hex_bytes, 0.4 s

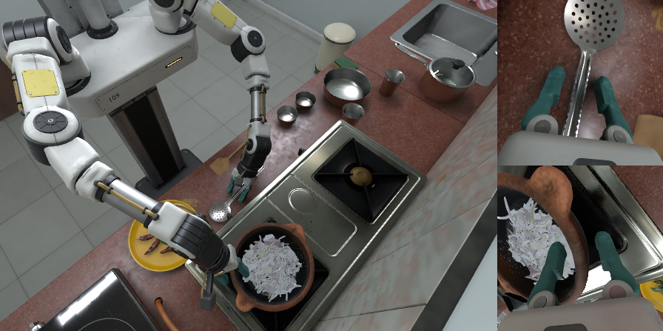R -33 679 113, 37 91 -19, -91 32 -26, 36. L -41 864 402, -37 80 -46, -78 0 63, 36. Camera 880, 0 86 51, 100 0 0

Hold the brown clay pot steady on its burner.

80180280A8027F9803E718077F780280E7FB807A46
